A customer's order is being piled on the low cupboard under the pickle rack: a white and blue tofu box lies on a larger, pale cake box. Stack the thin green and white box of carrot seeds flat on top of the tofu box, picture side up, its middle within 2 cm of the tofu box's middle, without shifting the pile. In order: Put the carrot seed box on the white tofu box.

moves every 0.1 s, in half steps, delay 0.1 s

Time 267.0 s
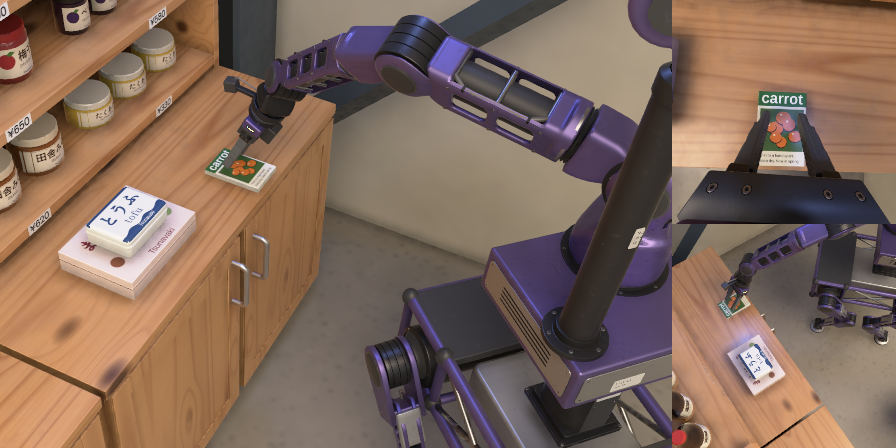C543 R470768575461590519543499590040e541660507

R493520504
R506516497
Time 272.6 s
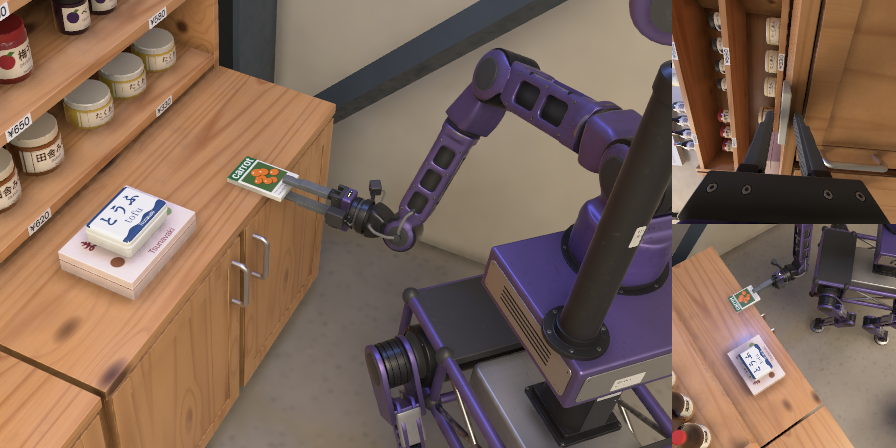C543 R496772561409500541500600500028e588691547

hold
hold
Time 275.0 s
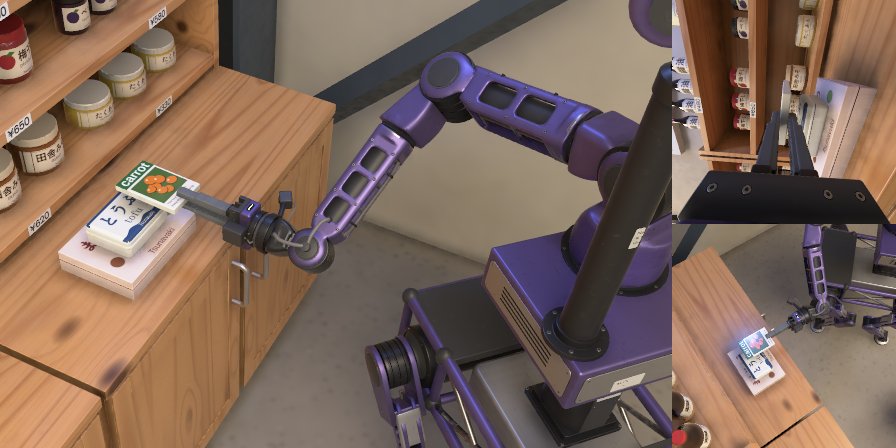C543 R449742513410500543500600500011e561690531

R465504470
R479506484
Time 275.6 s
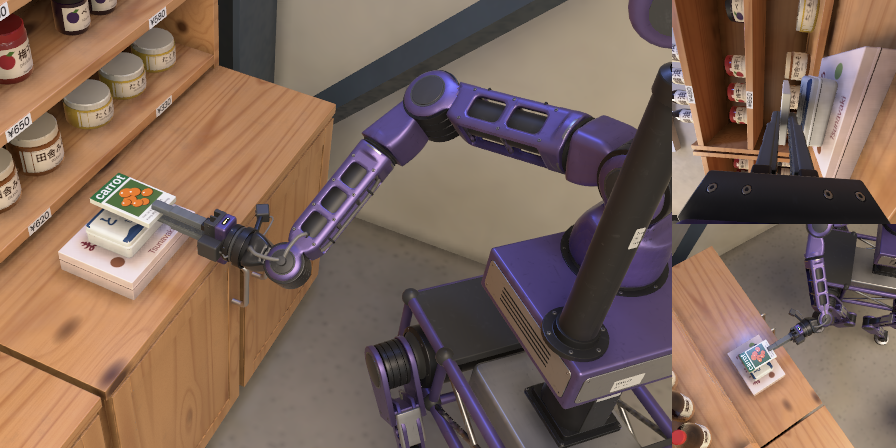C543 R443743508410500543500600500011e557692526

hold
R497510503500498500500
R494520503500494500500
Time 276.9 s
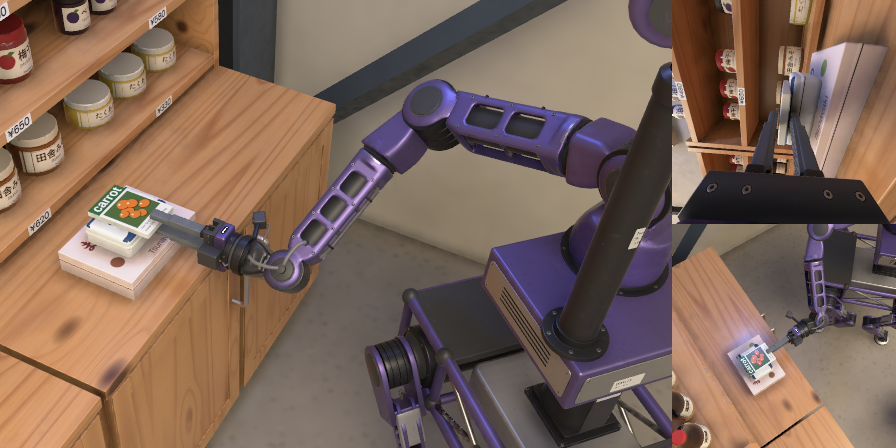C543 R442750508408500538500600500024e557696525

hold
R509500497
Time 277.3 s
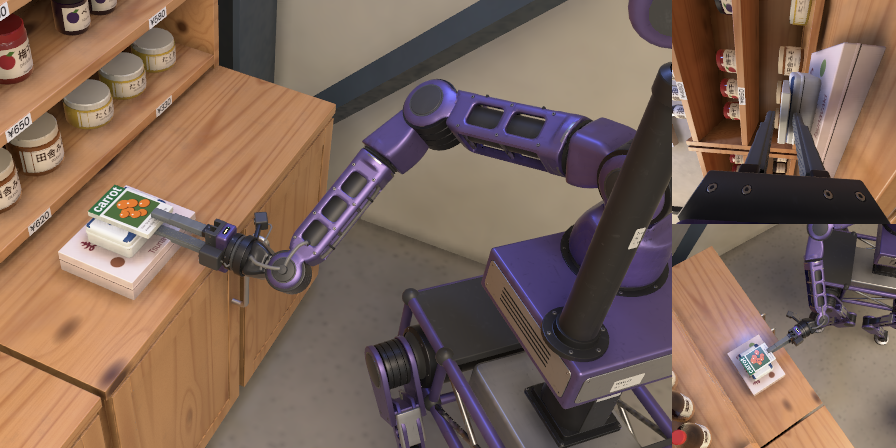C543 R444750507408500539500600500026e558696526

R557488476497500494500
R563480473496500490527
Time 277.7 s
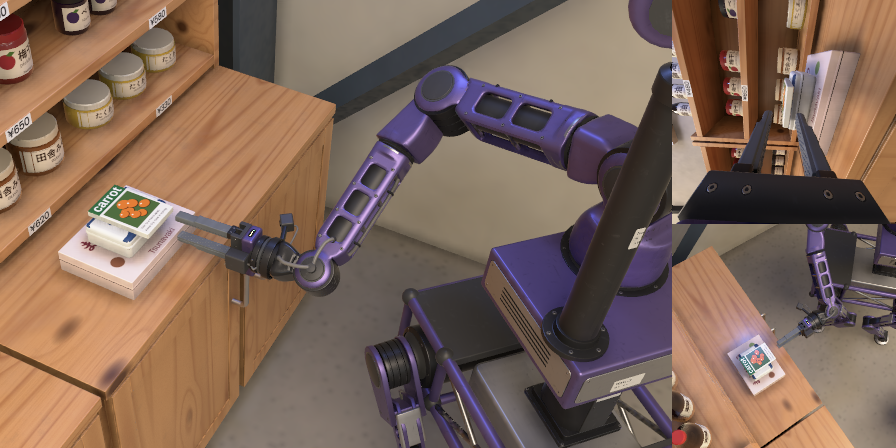C543 R455747503408506538506600498041e562692531

R526478489495500489500
R511486495
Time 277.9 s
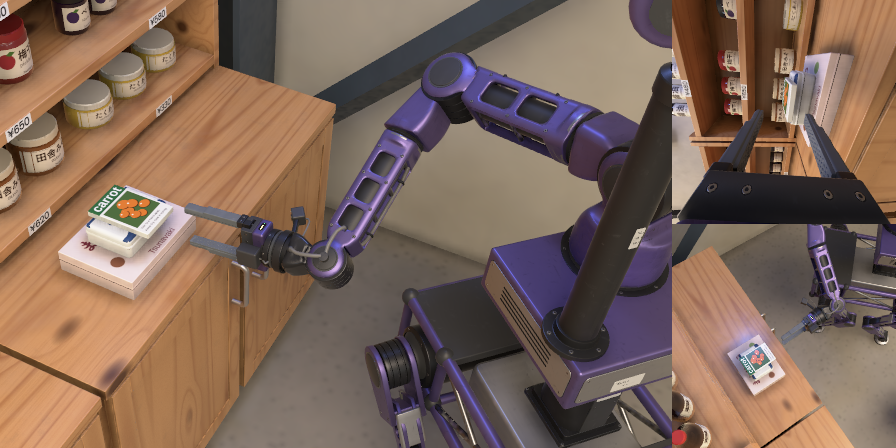C543 R459744501408513538512599495060e564688534

hold
hold
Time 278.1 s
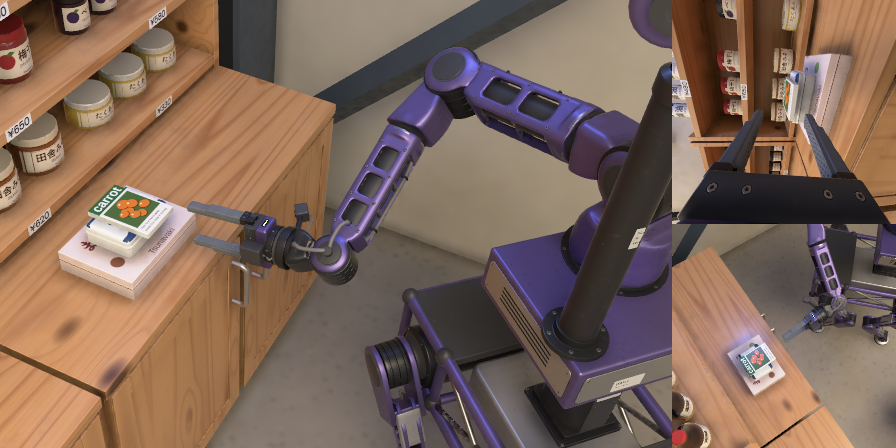C543 R460742501409514538513599495060e565686535

hold
hold
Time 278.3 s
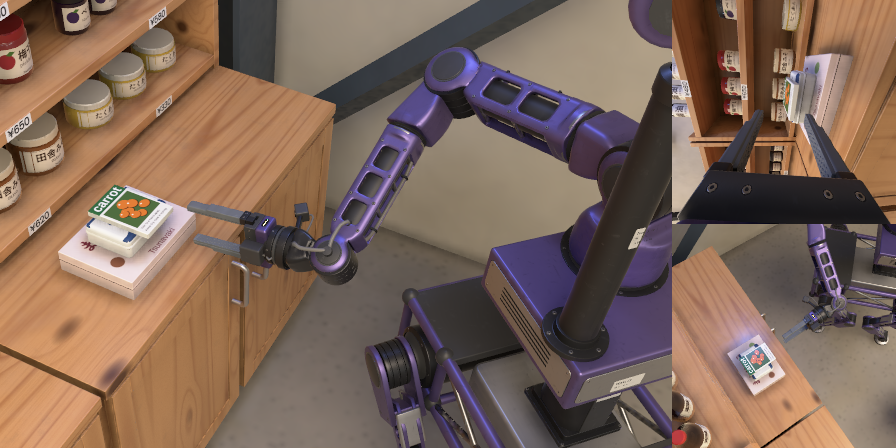C543 R460742501409514538513599495060e565686535

hold
hold
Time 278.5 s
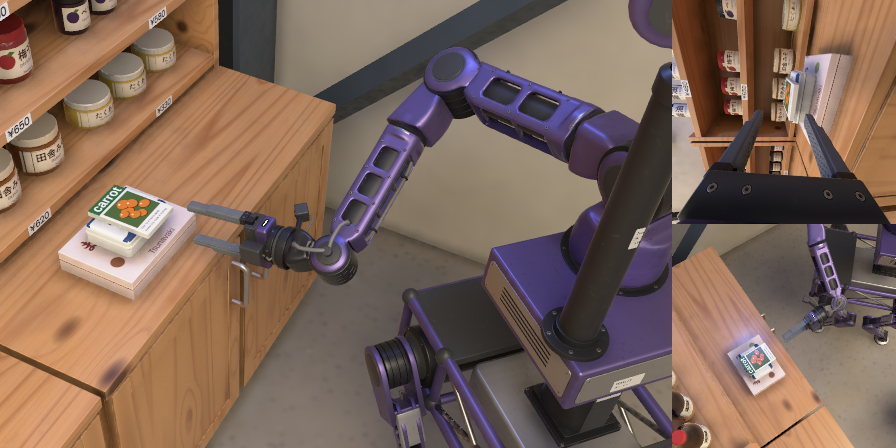C543 R460742501409514538513599495060e565686535

hold
hold
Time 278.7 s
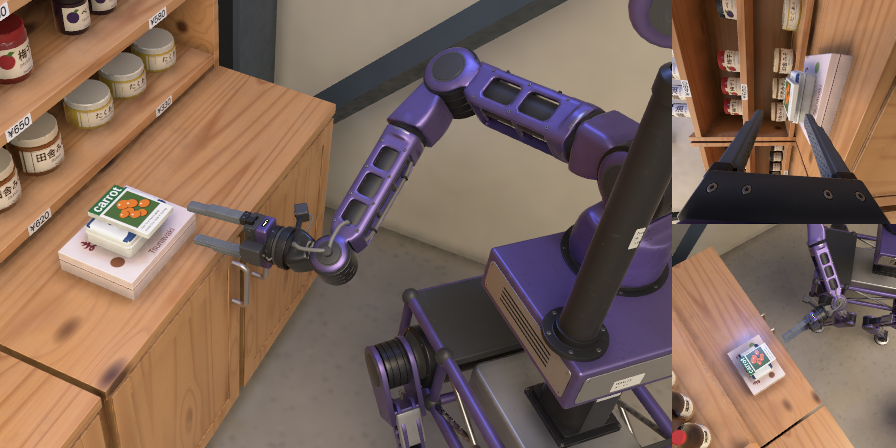C543 R460742501409514538513599495060e565686535

hold
hold
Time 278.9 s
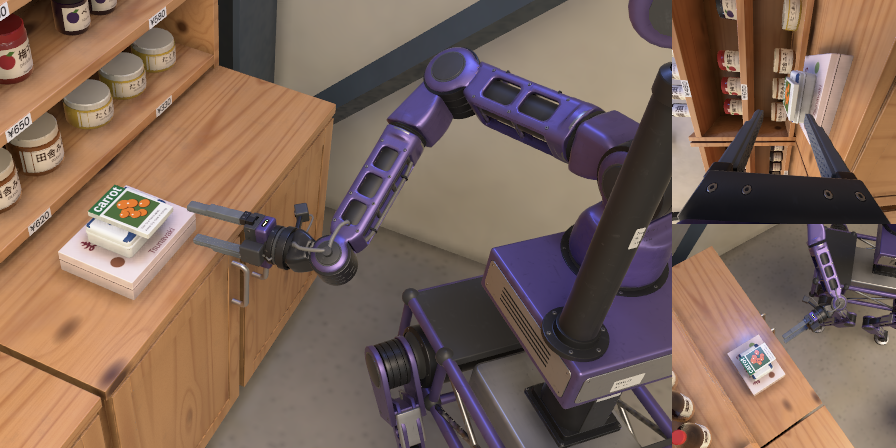C543 R460742501409514538513599495060e565686535

done
